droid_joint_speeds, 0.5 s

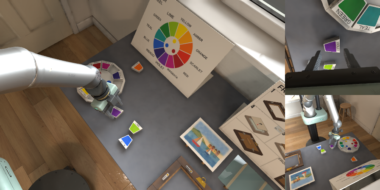R joints -18 45 -2 104 -35 35 116, 559 79 46, 12 -32 -94, 94 35 0, 58. Torso joints 462. Camera 457 -178 771, 29 30 -91, 76 -65 3

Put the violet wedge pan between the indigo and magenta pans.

[-0.03, 0.08, -0.03, -0.01, -0.02, -0.07, 0.04, 0.48, 0.000]
